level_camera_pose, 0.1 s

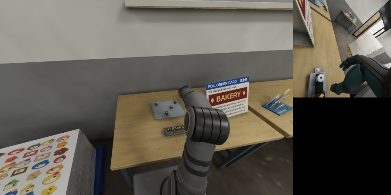R 305 509 389, -1 100 0, 79 0 -61, 50, tips 12 8 104, 20 71 105, 5 71 105. Base. Camera 625, 0 63 78, 100 0 0
R576627347499600500579500439050t500500500i500500500m500500500 B500500500

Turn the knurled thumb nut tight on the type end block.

done
